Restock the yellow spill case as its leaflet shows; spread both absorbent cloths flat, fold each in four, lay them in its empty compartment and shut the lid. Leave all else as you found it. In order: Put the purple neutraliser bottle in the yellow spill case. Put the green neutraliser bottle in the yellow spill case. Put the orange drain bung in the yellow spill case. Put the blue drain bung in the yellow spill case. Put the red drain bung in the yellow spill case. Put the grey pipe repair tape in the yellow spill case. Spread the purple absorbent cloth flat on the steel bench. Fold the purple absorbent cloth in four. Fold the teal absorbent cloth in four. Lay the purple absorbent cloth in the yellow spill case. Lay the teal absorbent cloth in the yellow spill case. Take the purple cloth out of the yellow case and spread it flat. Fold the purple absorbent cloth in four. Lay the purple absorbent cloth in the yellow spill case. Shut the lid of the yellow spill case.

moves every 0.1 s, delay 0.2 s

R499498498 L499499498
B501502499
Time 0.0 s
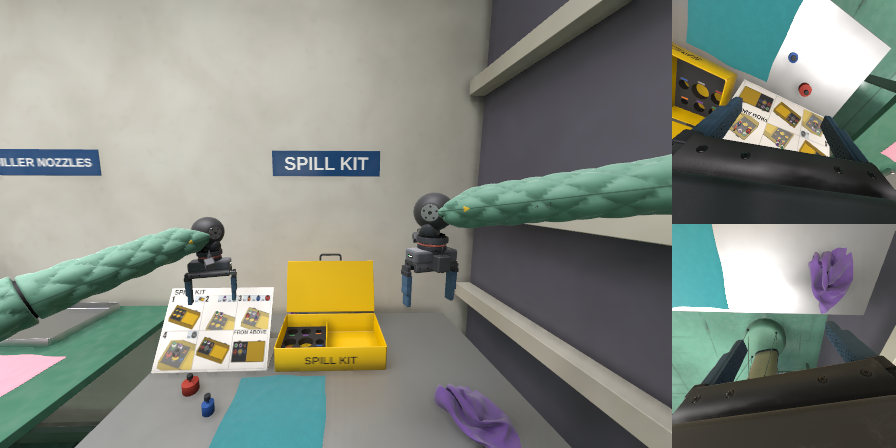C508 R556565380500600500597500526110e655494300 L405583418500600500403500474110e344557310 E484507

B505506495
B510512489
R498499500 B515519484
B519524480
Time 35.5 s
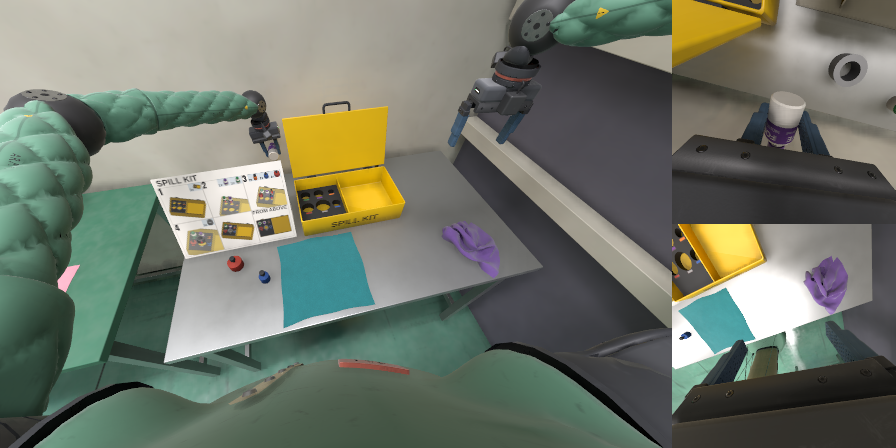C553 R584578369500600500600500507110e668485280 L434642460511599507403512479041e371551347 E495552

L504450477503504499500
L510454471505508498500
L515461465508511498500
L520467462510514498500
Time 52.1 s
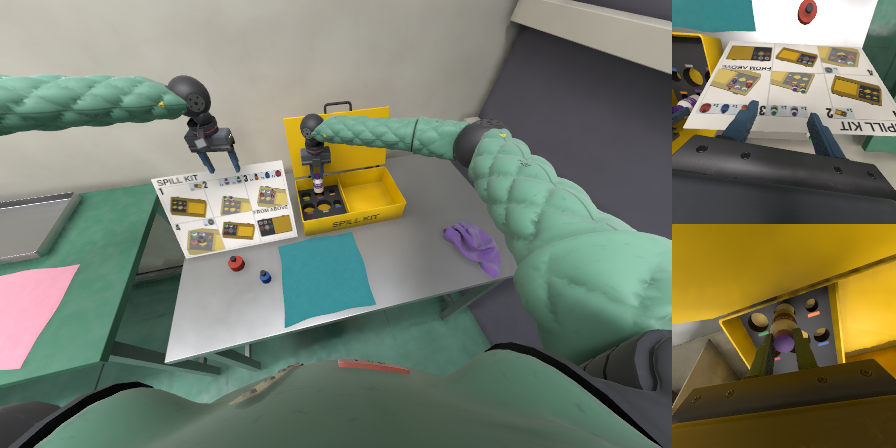C553 R483658432501600500599499512026e590578366 L410617397500600500400500495069e328532304 E495552

L463501539500495500500
L462501541500495501500e514506521
L464500540501496501500e516504523
L463500541501496501500
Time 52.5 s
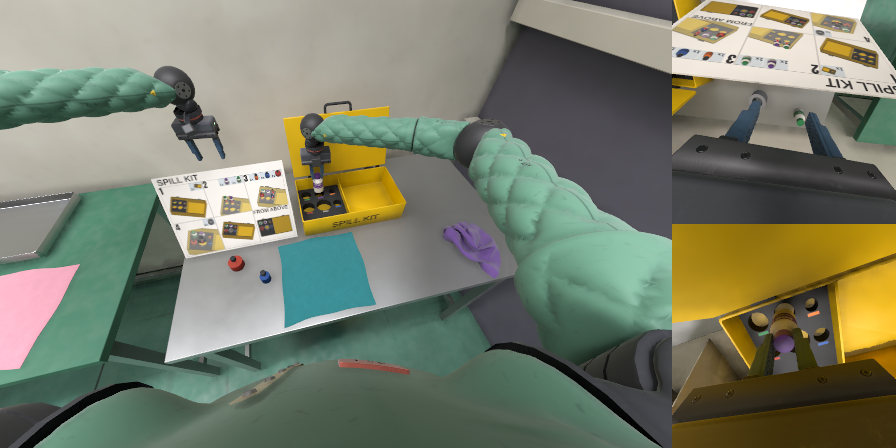C553 R483657432501600500599499512026e590578366 L392618418500600499401500487064e331534308 E495552

L462501541501496500500
L464505539501495500500
L469517533501496501500
L475532527501497501500
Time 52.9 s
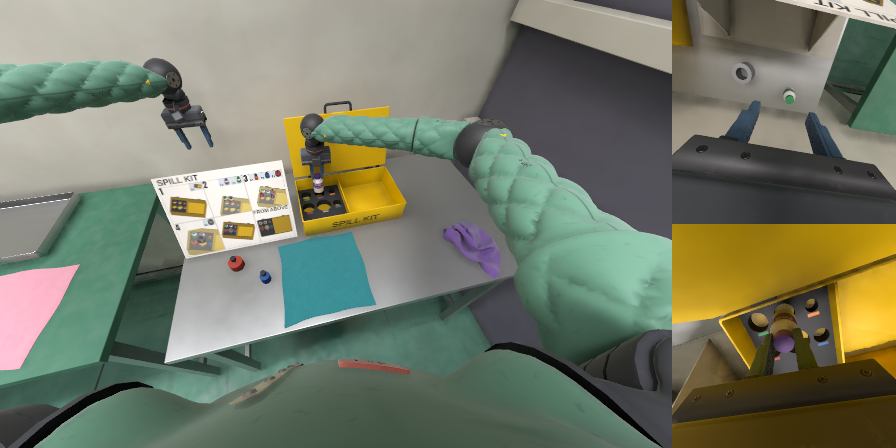C553 R483657432501600500599499512026e590578366 L378619433501600499402501481064e335537315 E495552

L487544515e520526525
L496552506
L501555500
L501553498
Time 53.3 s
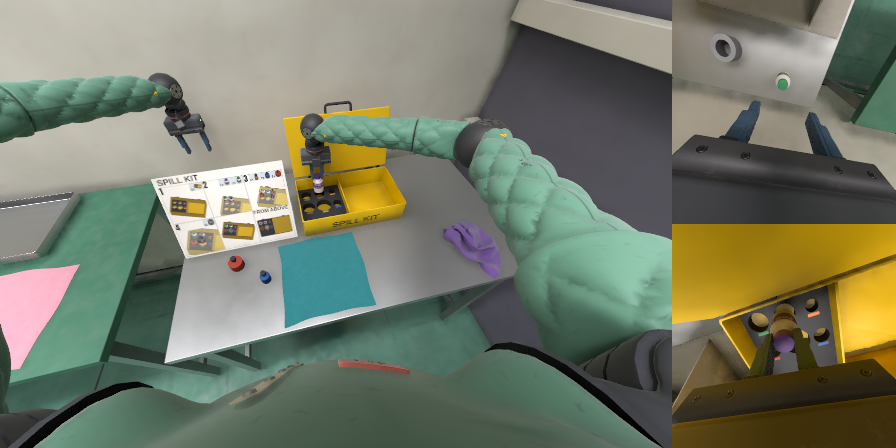C553 R483658431501600500599499512026e590578366 L371640441501600500402501478064e341546321 E495552

L502545498
L502535499
L502518499
hold
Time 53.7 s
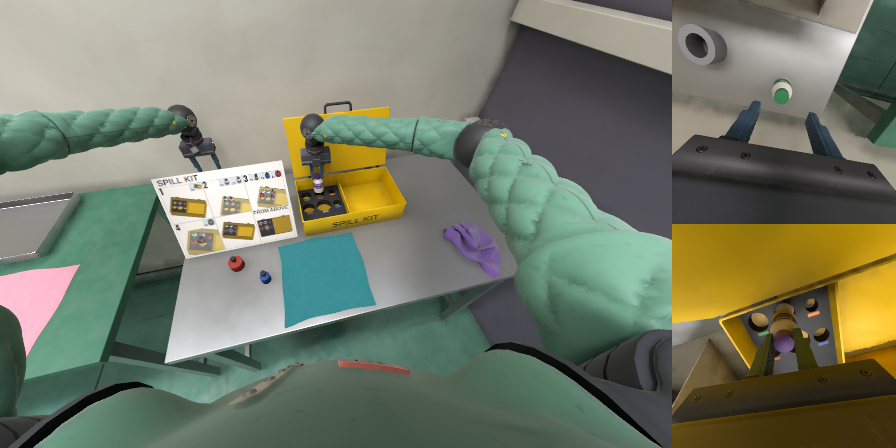C553 R483657431501600500599499512026e590578366 L371657441501600500402501479064e343556324 E495552

hold
hold
hold
R502499499
